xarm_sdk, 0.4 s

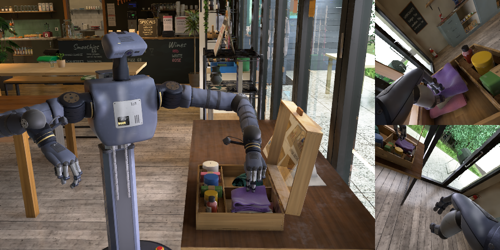R 479 -322 224, 0 1 -100, 82 57 1, 30, tips 15 24 124, 24 69 125, 6 69 125, -10 40 66, -21 39 60. L 590 310 97, 21 -12 -97, -84 48 -25, 5, tips 16 -31 126, 26 -50 126, 7 -52 127, -10 -43 56, -22 -42 51. Base. Camera 1617 -466 743, -85 43 -30, 45 89 -2
right.set_servo_cartesian([478.7, -322.2, 223.6, 179.6, -0.1, 124.7])
right.set_gripper_position(265)
right.move_thumb(14.8, 24.1, 124.0)
right.move_index(23.6, 69.4, 125.3)
right.move_middle(6.5, 68.8, 125.0)
right.move_ring(-10.1, 40.2, 66.0)
right.move_little(-21.1, 39.1, 59.6)
left.set_servo_cartesian([589.5, 309.7, 97.1, -165.8, 0.2, -120.0])
left.set_gripper_position(44)
left.move_thumb(15.8, -31.0, 126.2)
left.move_index(26.3, -49.9, 125.6)
left.move_middle(6.7, -51.8, 127.3)
left.move_ring(-9.9, -42.8, 56.2)
left.move_little(-21.8, -41.6, 51.1)
base.move(0.0, 0.0, 0.0)

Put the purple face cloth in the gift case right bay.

right.set_servo_cartesian([478.5, -322.2, 223.7, 179.6, -0.1, 124.7])
right.move_thumb(14.9, 24.1, 124.0)
right.move_middle(6.3, 68.3, 125.6)
right.move_ring(-10.2, 40.3, 66.0)
right.move_little(-20.8, 39.1, 59.6)
left.set_servo_cartesian([586.3, 311.3, 96.3, -167.1, 0.1, -119.9])
left.set_gripper_position(339)
left.move_thumb(15.3, -19.5, 123.6)
left.move_index(23.1, -75.9, 123.8)
left.move_middle(6.1, -74.5, 124.0)
left.move_ring(-9.8, -40.1, 65.6)
left.move_little(-21.8, -39.4, 56.1)
base.move(0.2, 0.0, 0.0)
